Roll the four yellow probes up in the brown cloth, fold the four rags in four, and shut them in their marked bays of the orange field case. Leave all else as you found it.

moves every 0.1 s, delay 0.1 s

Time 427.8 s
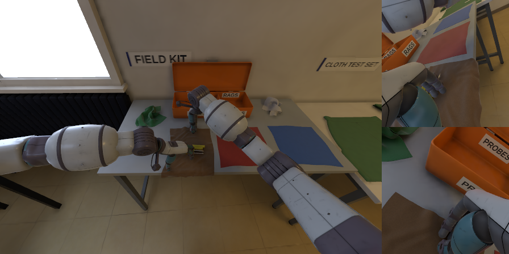C545 R502650394499592461499539592005t522545653i530571654m506571654e578613306 L486652341505600503415505447105t522506653i530382655m506378654e356571289 E500545

Ri500501501 L500502503500497500500t501503500i500497500m499497500
L500502503500497500500t501502500
L501502502500497499500
Lt500500501
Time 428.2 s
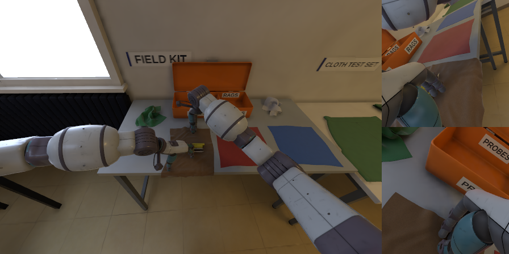C545 R502650394499592461499539592005t522545653i530570655m506571654e578613306 L486652342504600502418505443111t522508653i530378655m505376654e357572289 E500545

Lm500500501
L500502500t501498501m501501501
Lm501502500
Lt500498500
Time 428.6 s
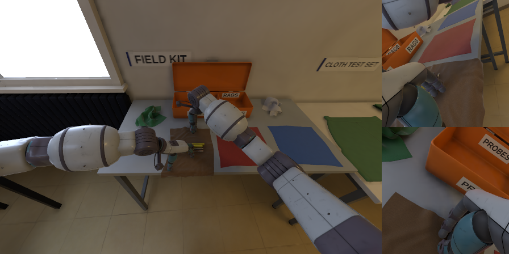C545 R502650394499592461499539592005t522545653i530570655m506571654e578613306 L487652342504600502418505443110t522508653i530378655m506376655e357573289 E500545

Ri500502500 Lt500497500
hold
R500502500
R500503500 Lt501496500
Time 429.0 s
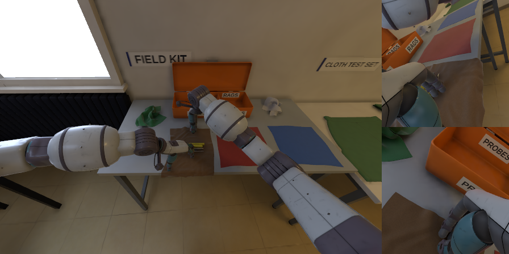C545 R502650394499592461499539592005t522545653i530570654m506571654e578613306 L486652342504600502418505443109t521508653i530378655m506377655e357573289 E500545

hold
hold
Lt500497501
hold
Ri500503501 Lt500496501
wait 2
R500503500 L500500500500500500500
L500499500501501500500
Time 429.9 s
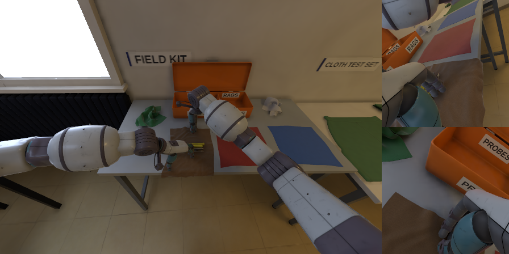C545 R502650394499592461499539592005t522545653i530570654m506571654e578614306 L486652342504600502418505443107t521506653i530378655m506377655e357573289 E500545

Ri500503502 L500497500t500497501m500501500
Ri500504502 L500496499502502500500t500501500
Rm499500501 L500494499
L500494499501502501500
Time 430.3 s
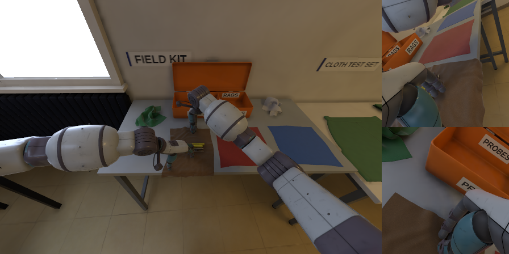C545 R502650394499592461499539592004t522545653i530569655m506571654e578613306 L486650342504600504417505444105t522504654i530378655m506378655e357572289 E500545

Ri501505501 L500494500501501501500
L500494499501501501500i500501500m500501500
Ri501506501m501500500 L500495500501502501500t500498500i500502500
L500495501501502501500t500501500i500501500
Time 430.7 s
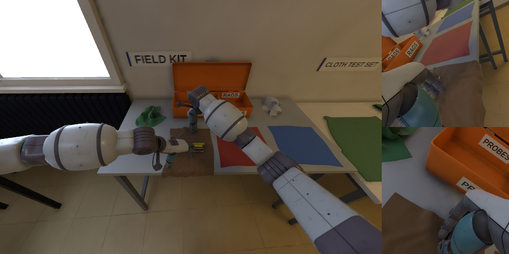C545 R502650394499592461499539592004t522545653i530570654m506570655e578613306 L486647341502600506416505446104t522504653i530380655m506379655e356570289 E500545

L500495502501502501500t500501500
L501494502502502501500t500501500
Ri500506502m500501500 L501494502502503501500
L501495502
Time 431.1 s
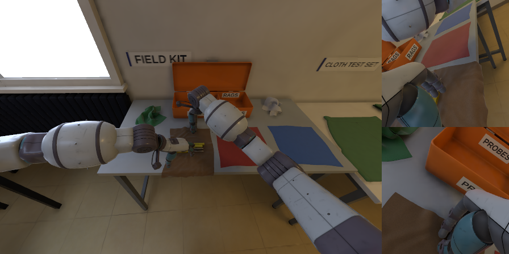C545 R502650394499592461499539592004t522545653i530570654m506570655e578613306 L486645342501600508414505449105t522505653i530380655m506379655e356569290 E500545

L500495503501502501500m500501500
Ri500506502 L501496503501502501500t500498500i500502500
L502497504501503501500t499500500i499500500
L502498506501503500500t500500499i500499500
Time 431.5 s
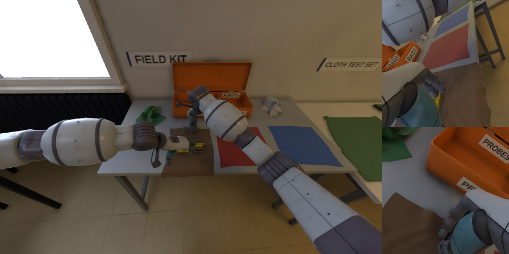C545 R502650394499592461499539592005t522545653i530570655m506571655e578613306 L487643343500600509412505452103t521504653i530381655m506380655e357568291 E500545

L501498507502502500500t500501500i500499500
L501498506501502501500
L502498505501502501500
L502498506501502501500t500499500
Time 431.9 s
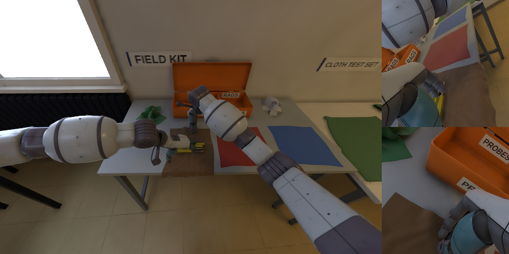C545 R502650394499592461499539592005t522545653i530570655m506571655e578614306 L487642345500599511411505455105t521505653i530380655m506380655e357567292 E500545

L501500506501502500500
Ri500507502 L501500506501502500500
L501500506501502500500
L502500506501502501500e503495505
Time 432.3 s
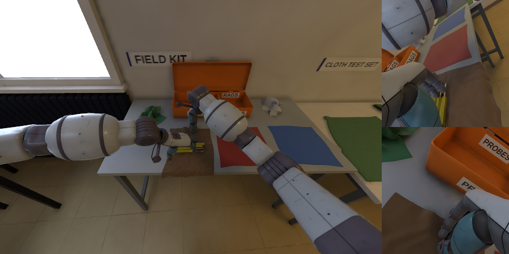C545 R502650394499592461499539592005t522545653i530570655m506571655e578614306 L488642348500599513409505458104t521504653i530380655m506380655e359566293 E500545

L502501507
L502500507501502500500
R500503500 L502501506501502500500
L502500506501502500500
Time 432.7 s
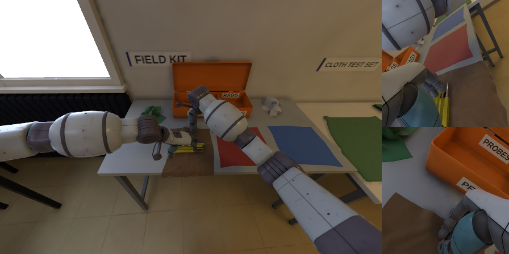C545 R502650394499592461499539592005t522545653i530570655m506571655e578614306 L489642350499599514408505460104t521504653i530380655m506380655e360565295 E500545

L502500506501502500500
L501500506
L501501506501501501500
L502500506501502501500
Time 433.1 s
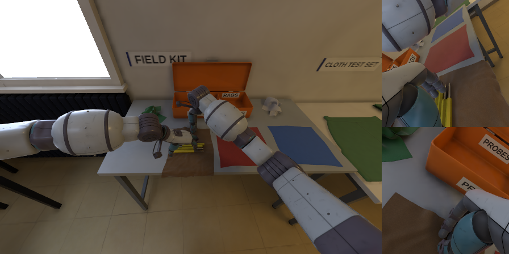C545 R502650394499592461499539592005t522545653i530570655m506571655e578613306 L489642352499599515408505462104t521504653i530380655m506380655e361565296 E500545

L502500506501502500500
Ri501507502 L502500506501502500500
L501501506
L502500507501502500500
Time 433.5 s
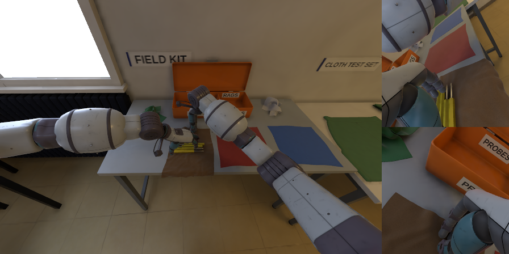C545 R502650394499592461499539592005t522545653i530571655m506571655e578613307 L490642355499599517407505465104t521504653i530380655m506380655e362564298 E500545

Ri501507501 L502500507501502500500
L502500506
L501501506501501501500
Ri500507502 L501501506501502501500
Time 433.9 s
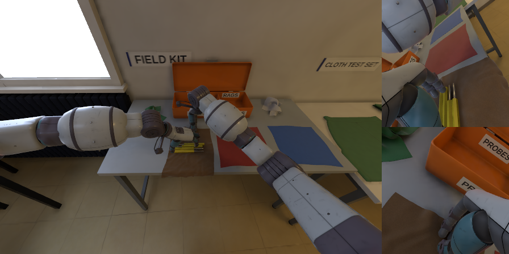C545 R502650394499592461499539592005t522545653i530571654m506571655e578613306 L491642357499598518406505467104t521504653i530380655m506380655e363564299 E500545

L502500506501502500500
Ri500506502 L502500506501502500500
L501501506
L501501506501502500500
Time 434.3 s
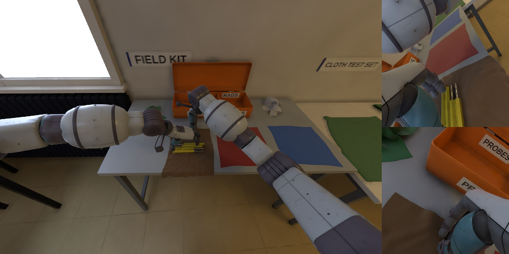C545 R502650394499592461499539592005t522545653i530571654m506571655e578613306 L492642360499598520405505470104t521504653i530380655m506380655e364563300 E500545

L502500506501502500500e503496504
Ri500506502 L502500506e503495505
L502500506501501501500
L502501506501502501500
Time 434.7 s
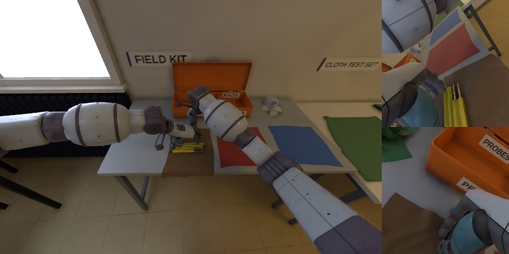C545 R502650394499592461499539592005t522545653i530571655m506571655e578613306 L492642362499598521404505471104t521504653i530380655m506380655e365562301 E500545

Ri500506502 L502500507501502500500
L501500506501502500500
Ri500505502 L501500506501502500500
L502500506501502500500
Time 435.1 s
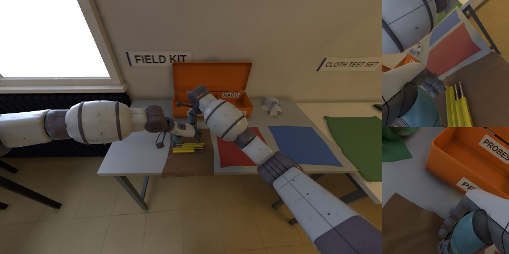C545 R502650394499592461499539592005t522545653i530571655m506571655e578613306 L493641364499597523403505474104t521504653i530380655m506380655e367561303 E500545

L502501507501501500500
L502500506501502501500
Ri500506501 L502500506501502501500
R501503499 L502500506501502500500
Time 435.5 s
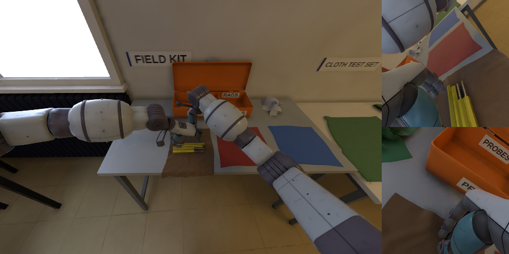C545 R502650394499592461499539592005t522545653i530570655m506571655e578613306 L494641366499597524403505477104t521504653i530380655m506380655e368561304 E500545

L501501506501501500500
L501501506501501500500
L502502506501502500500
L502503506501502500500
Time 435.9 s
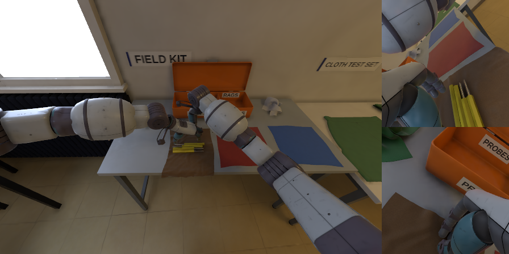C545 R502650394499592461499539592005t522545653i530571655m506571655e578613306 L494641369500597525402505479104t521504653i530380655m506380655e369560305 E500545

L501503506501502501500
Ri501504501 L501502506
L502502506501501500500
L502502506501502500500
